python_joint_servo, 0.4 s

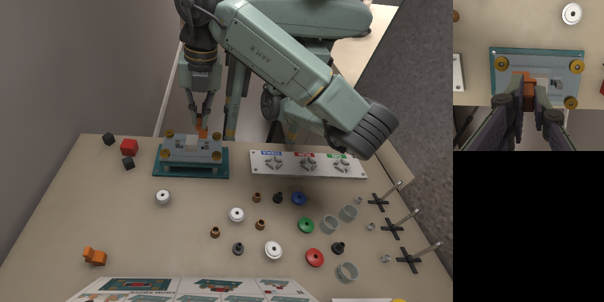R joints -13 115 51 112 50 112 63, 427 -261 217, 1 -1 -100, 3 -100 1, 10. Torso joints 577. Base. Camera 862 -238 571, -68 8 -73, 2 100 9
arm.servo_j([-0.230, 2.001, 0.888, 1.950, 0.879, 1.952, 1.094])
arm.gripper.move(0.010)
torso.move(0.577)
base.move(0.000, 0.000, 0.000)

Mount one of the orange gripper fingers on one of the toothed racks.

arm.servo_j([-0.272, 1.970, 0.838, 2.130, 0.802, 1.892, 0.994])
arm.gripper.move(0.007)
